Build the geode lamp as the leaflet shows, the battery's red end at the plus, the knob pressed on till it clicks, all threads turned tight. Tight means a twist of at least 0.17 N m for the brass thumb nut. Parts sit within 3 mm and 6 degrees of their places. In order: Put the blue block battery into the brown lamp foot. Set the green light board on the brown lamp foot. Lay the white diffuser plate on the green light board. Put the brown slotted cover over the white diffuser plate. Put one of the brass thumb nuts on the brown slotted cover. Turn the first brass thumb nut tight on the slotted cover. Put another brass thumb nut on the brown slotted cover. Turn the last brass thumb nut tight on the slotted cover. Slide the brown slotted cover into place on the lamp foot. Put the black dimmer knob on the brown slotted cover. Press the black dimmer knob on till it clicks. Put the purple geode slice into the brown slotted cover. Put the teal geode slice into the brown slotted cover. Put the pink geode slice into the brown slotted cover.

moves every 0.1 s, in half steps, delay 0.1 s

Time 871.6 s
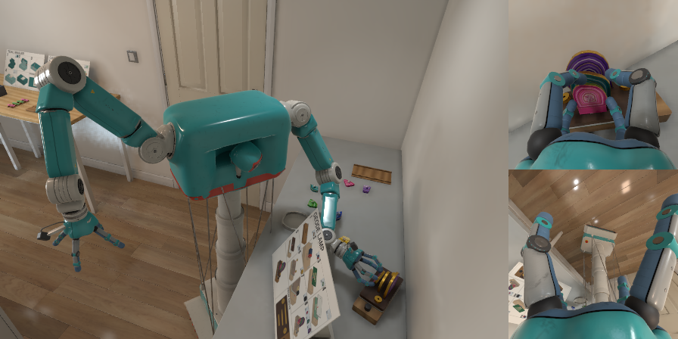C535 R384682413501600500504500600126t500427623i596500609m500572623r405500610e375575461 L613738438575511434446453430065t500531621i521500620m500452623r462500623e583703539

L503498497
L499500498494500496500
L494500502489502489500
L492502508487502484500
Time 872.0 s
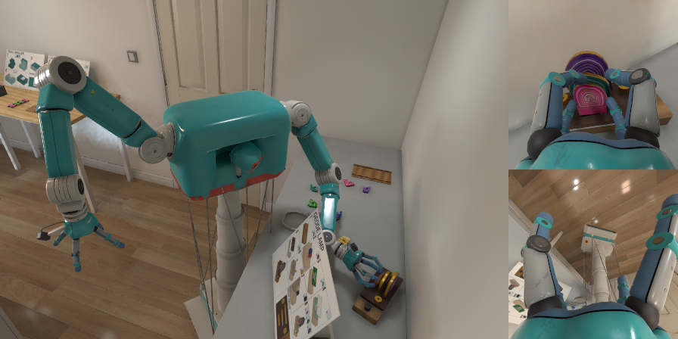C535 R384682413501600500504500600126t500427623i596500609m500572623r405500610e375575461 L613739437575508434444453432065t500531621i521500620m500452623r462500623e582703538

L492504508484502483500
L490504506484504483500
L492504506487504484500
L493506505492502490500
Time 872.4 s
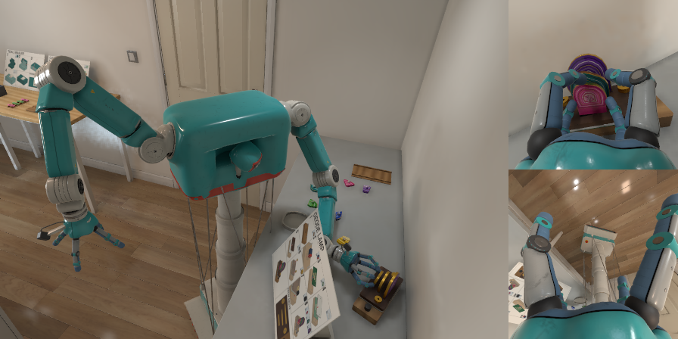C535 R384682413501600500504500600126t500427623i596500609m500572623r405500610e375575461 L611739438573491432437453439066t500531621i521500620m500452623r463500623e579704536

L494508502
L494508502
L495508504
L497510503499502503500
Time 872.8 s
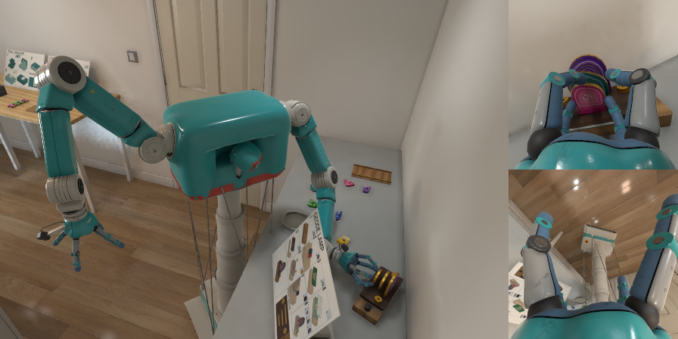C535 R384682413501600500504500600126t500427623i596500609m500572623r405500610e375575461 L610740439572487432435453440068t500531621i521500620m500450623r465500623e578705534

L499510503498500505500
L500498500502500499500
hold
hold
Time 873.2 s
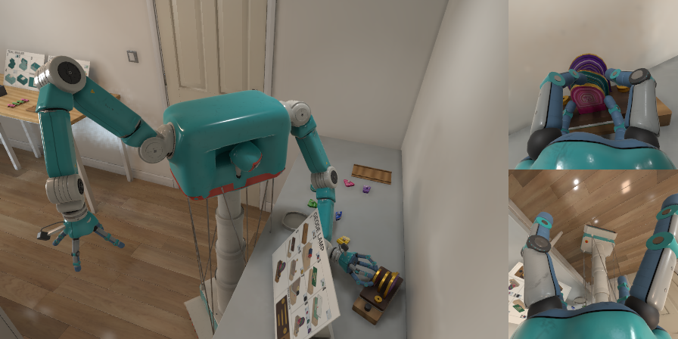C535 R384682413501600500504500600126t500427623i596500609m500572623r405500610e374575461 L610740439572486432435452440068t500531621i521500620m500450623r465500623e578705535

hold
hold
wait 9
L500488500
L500476500
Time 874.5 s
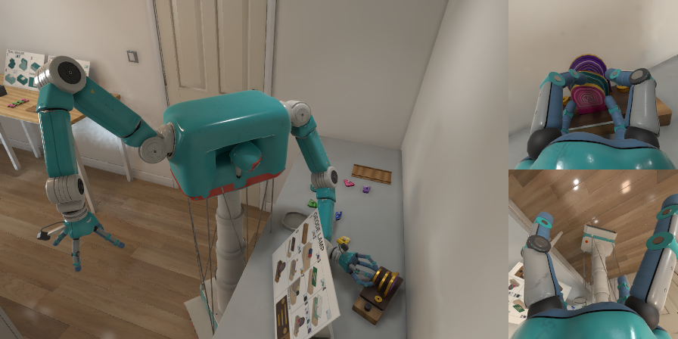C535 R384682413501600500504500600126t500427623i596500609m500572623r405500610e375575461 L610740439572486432435453441068t500531621i521500620m500450623r465500623e578705535

L503474497503498503500
L507478495508498508500
L505482496507500506500
L502488499503500503500
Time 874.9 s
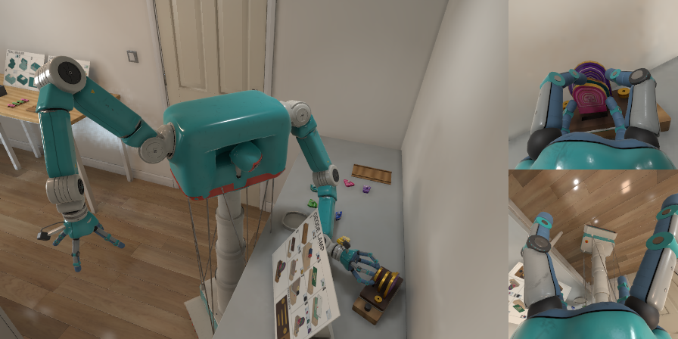C535 R384682413501600500504500600126t500427623i596500609m500572623r405500610e375575461 L611735438573491432437453438066t500531621i521500620m500452623r462500623e580704538

L500494500
hold
L500496500
hold
hold
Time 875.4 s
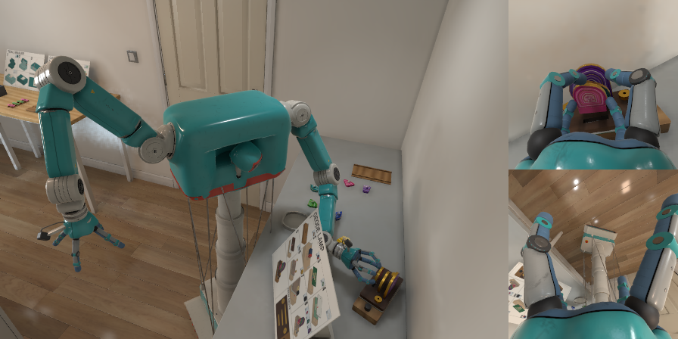C535 R384682413501600500504500600126t500427623i596500609m500572623r405500610e375575461 L611734438573493432438453438066t500531621i521500620m500452623r462500623e581704538

hold
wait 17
L501498502504498505500
L501498502510498509500
L503502501512498512500
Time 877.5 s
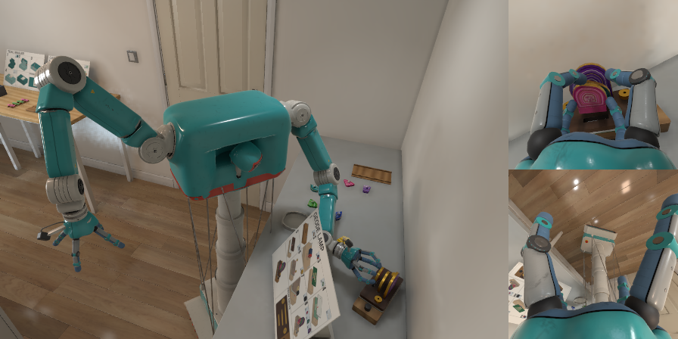C535 R384682413501600500504500600126t500427623i596500609m500572623r405500610e375575461 L611734438574496433439453436066t500531621i521500620m500452623r462500623e581704539

L503506501514498514500
L503508501514498512500
L500508500508498508500
L500508500
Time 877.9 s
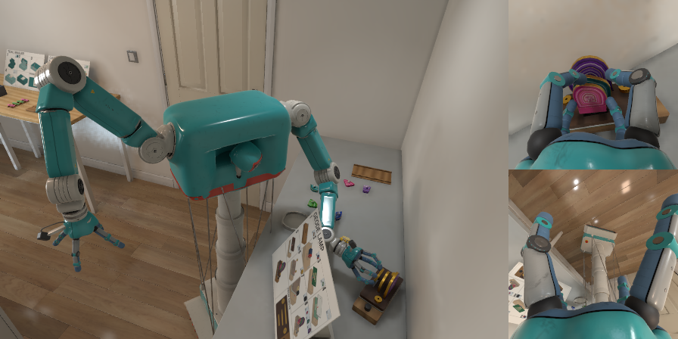C535 R384682413501600500504500600126t500427623i596500609m500572623r405500610e375575461 L612736438575509434445454431065t500531621i521500620m500452623r462500623e581704540

L500504500
L498500501
L498500501
L501502502
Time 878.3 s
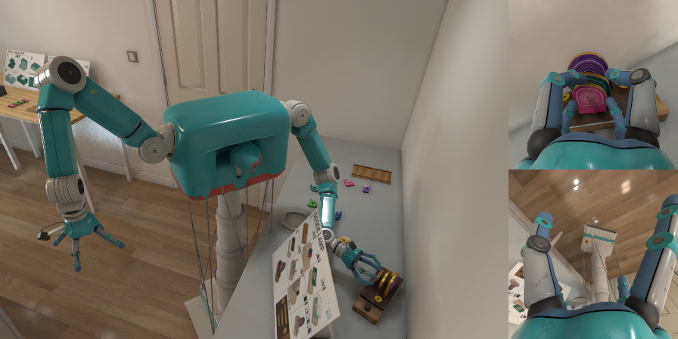C535 R384682413501600500504500600126t500427623i596500609m500572623r405500610e375575461 L612738438575510434445453431065t500531621i521500620m500452623r462500623e581704540

L500502500
hold
L498502501
hold
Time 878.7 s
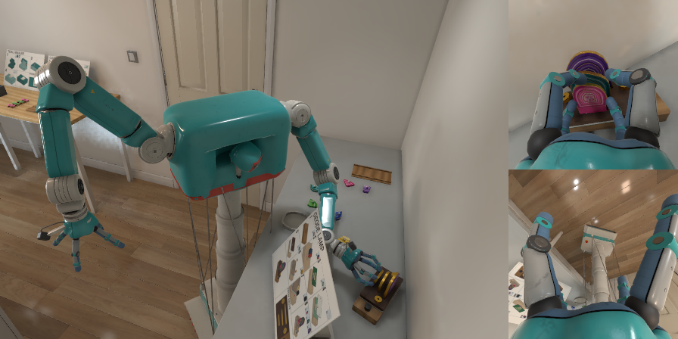C535 R384682413501600500504500600126t500427623i596500609m500572623r405500610e375575461 L612738438575510434445454431066t500531621i521500620m500452623r462500623e581704540

L498504501
L500498500
hold
hold
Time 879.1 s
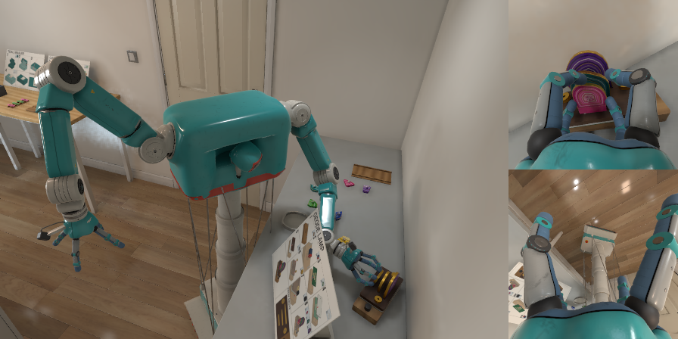C535 R384682413501600500504500600126t500427623i596500609m500572623r405500610e375575461 L612738438575510434445454431066t500531621i521500620m500452623r462500623e580704539

L499498503
hold
hold
hold
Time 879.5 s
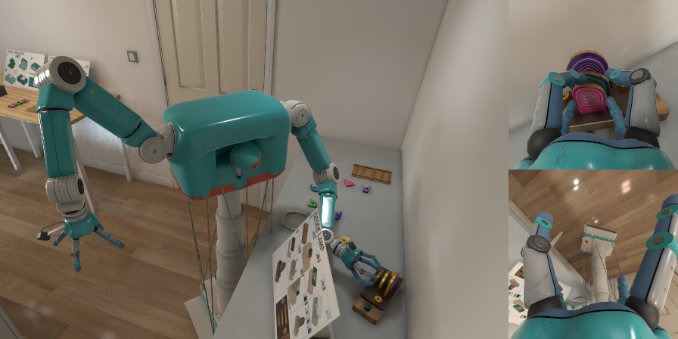C535 R384682413501600500504500600126t500427623i596500609m500572623r405500610e375575461 L612738438575510434445453431066t500531621i521500620m500452623r462500623e580704540

hold
hold
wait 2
L500498500
L502498499502500499500
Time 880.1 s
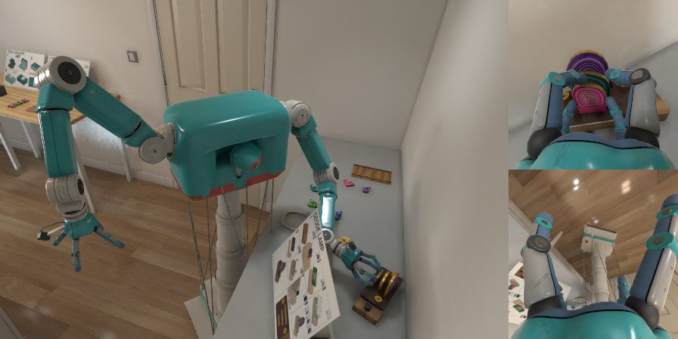C535 R384682413501600500504500600126t500427623i596500609m500572623r405500610e375575461 L612738438575510434445453431066t500531621i521500620m500452623r462500623e580704540

hold
L504498498
L503500497
L503500497
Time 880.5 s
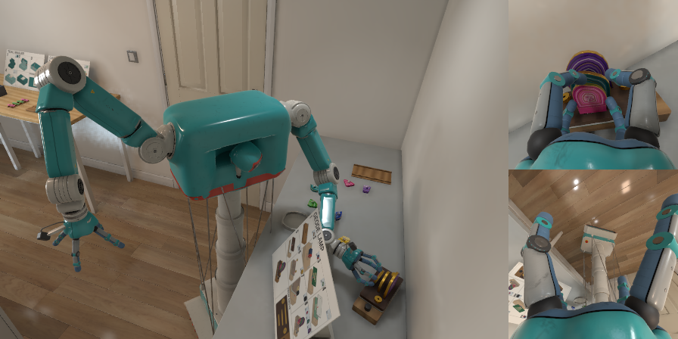C535 R384682413501600500504500600126t500427623i596500609m500572623r405500610e375575461 L612738438575510434445454430066t500531621i521500620m500452623r462500623e581704539

L503498497
L503498497
L501500497497502497500
L496500502490502491500
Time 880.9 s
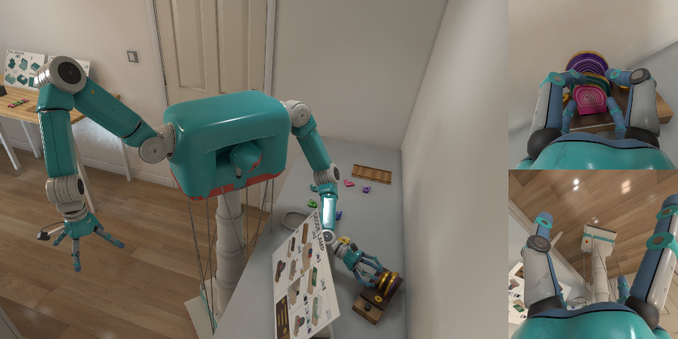C535 R384682413501600500504500600126t500427623i596500609m500572623r405500610e375575461 L613739437575510434445454430066t500531621i521500620m500452623r462500623e581704538

L492502506486502486500
L490502506486502482500
L492502506486504482500
L492506506485504485500
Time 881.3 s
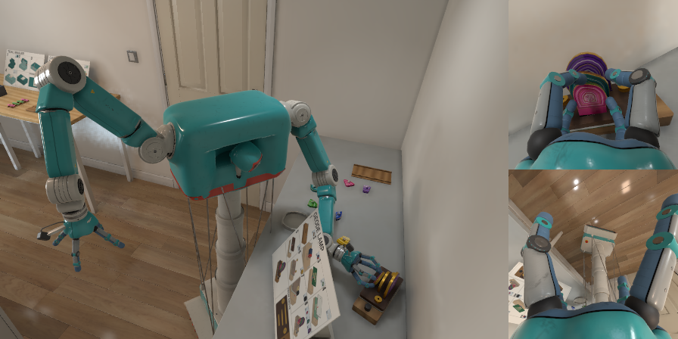C535 R384682413501600500504500600126t500427623i596500609m500572623r405500610e375575461 L612739438574497433440454435066t500531621i521500620m500452623r462500623e579705537

L493508505489502489500
L495508504
L502498499500500500500
L501498497
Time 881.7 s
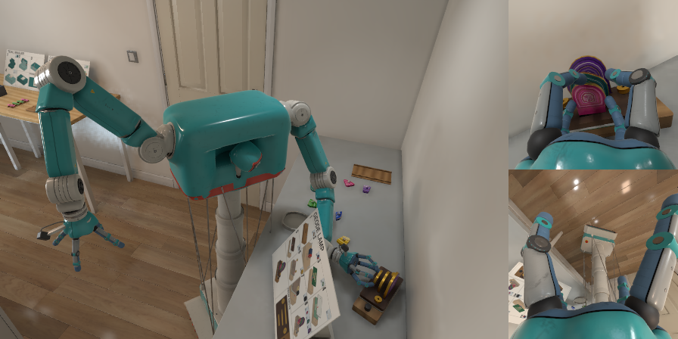C535 R384682413501600500504500600126t500427623i596500609m500572623r405500610e375575461 L610739439572486432435454440067t500531621i521500620m500450623r465500623e577705535

hold
hold
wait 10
L499488498499500498500
L499478498
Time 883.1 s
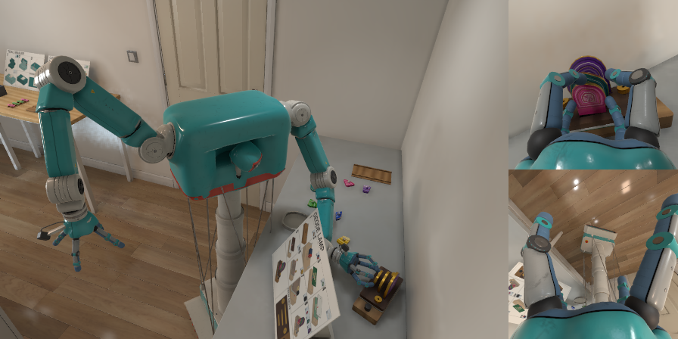C535 R384682413501600500504500600126t500427623i596500609m500572623r405500610e375575461 L610739439572487432435454440067t500531621i521500620m500451623r464500623e577705535

L502478499503500501500
L504484500506498504500
L503488501504498505500
L500488500502500504500
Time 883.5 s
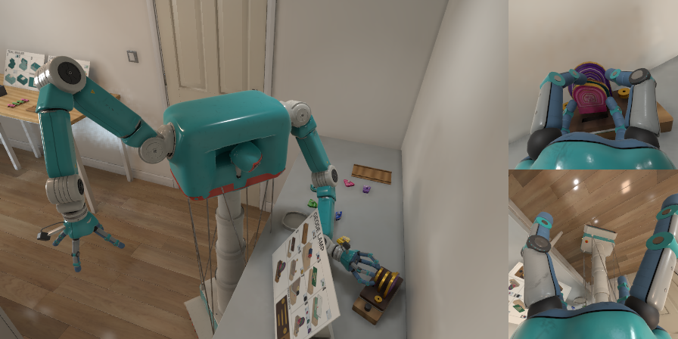C535 R384682413501600500504500600126t500427623i596500609m500572623r405500610e375575461 L611736438573489432436455439065t500531621i521500620m500452623r462500623e579705537

hold
hold
hold
hold
L500496500
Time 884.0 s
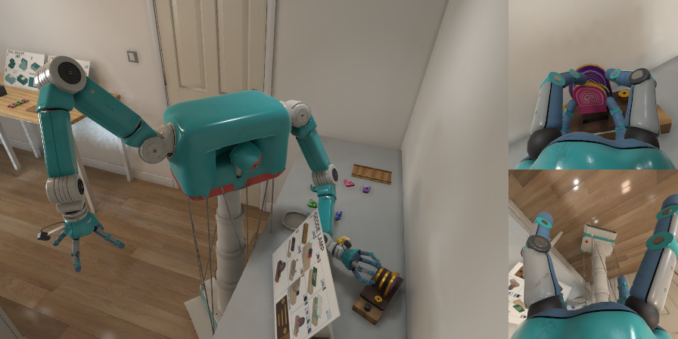C535 R384682413501600500504500600126t500427623i596500609m500572623r405500610e375575461 L611734438573491432436454438065t500531621i521500620m500452623r462500623e579705538

hold
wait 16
L501498502504498505500
L501500502508498510500
L502502504512498512500
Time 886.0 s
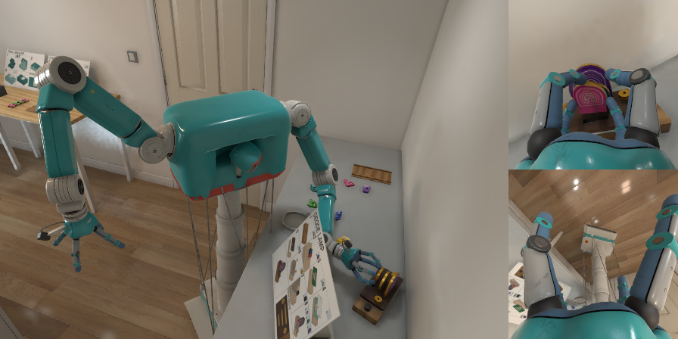C535 R384682413501600500504500600126t500427623i596500609m500572623r405500610e375575461 L611735438573494432438454437065t500531621i521500620m500452623r462500623e579705539

L503504503515496515500
L503506501512496512500
L500508500505498507500
L498508501503500503500
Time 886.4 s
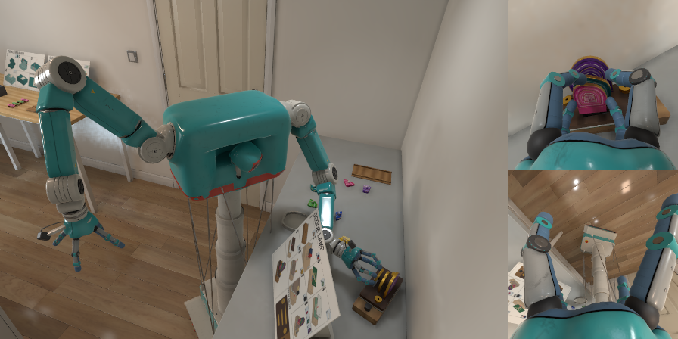C535 R384682413501600500504500600126t500427623i596500609m500572623r405500610e375575461 L612737438575507434444454431065t500531621i521500620m500452623r462500623e579705541

L501504502
L501502502
hold
L498500501
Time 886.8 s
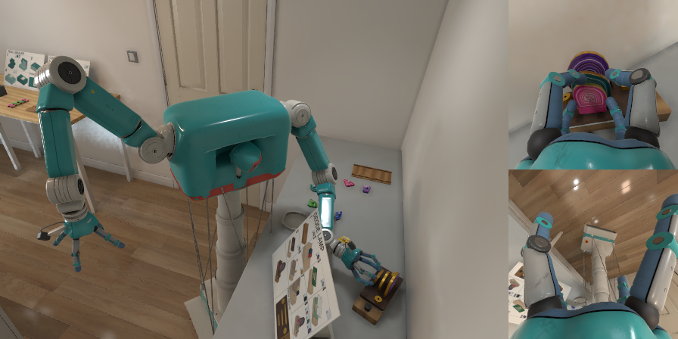C535 R384682413501600500504500600126t500427623i596500609m500572623r405500610e375575461 L612738438575508434444454431065t500531621i521500620m500452623r462500623e579705540

L498502501
hold
L500502500
L500504500
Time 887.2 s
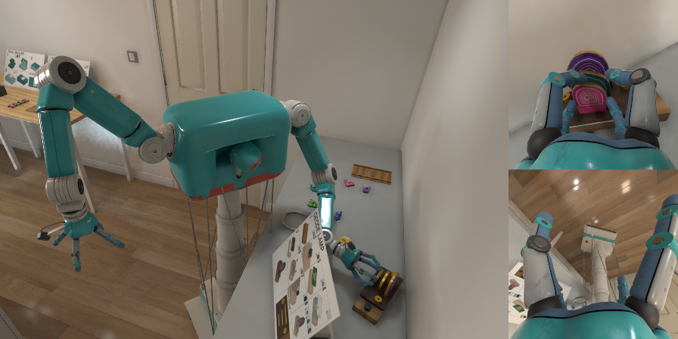C535 R384682413501600500504500600126t500427623i596500609m500572623r405500610e375575461 L612738438575508434444454431066t500531621i521500620m500452623r462500623e579705540

L498498501
L498496501
hold
hold
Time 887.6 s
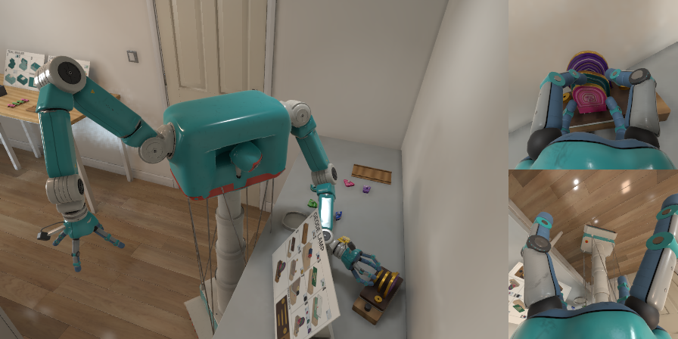C535 R384682413501600500504500600126t500427623i596500609m500572623r405500610e375575461 L612738438575508434444454431066t500531621i521500620m500452623r462500623e579705540

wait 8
L501498502498500501500
hold
L502500499
L503500497
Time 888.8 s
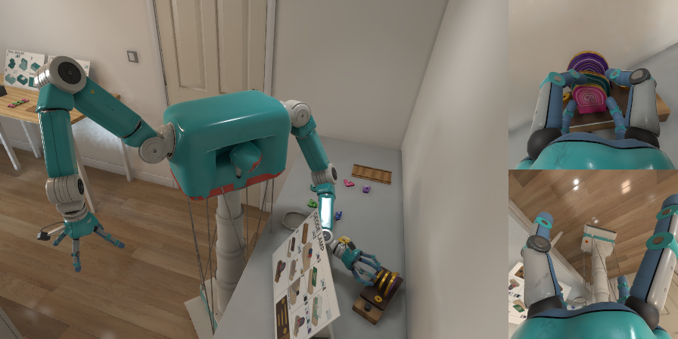C535 R384682413501600500504500600126t500427623i596500609m500572623r405500610e375575461 L612738438575508434444453431066t500531621i521500620m500452623r462500623e579705540

L503500497
L503500497
L502498495
L501500497499500498500
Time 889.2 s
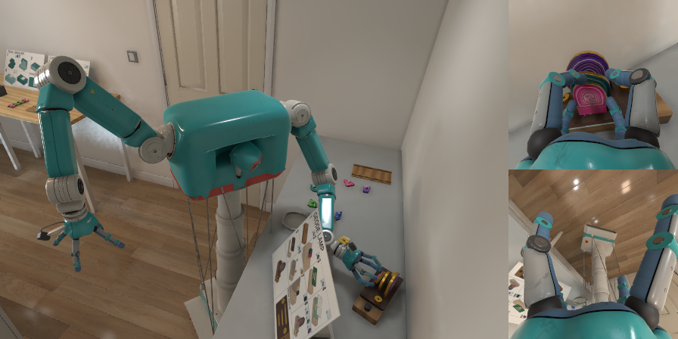C535 R384682413501600500504500600126t500427623i596500609m500572623r405500610e375575461 L613739438575508434444453431066t500531621i521500620m500452623r462500623e579705539

L496502502492502492500
L493500505488502486500
L492502506485502485500
L492504506485504485500
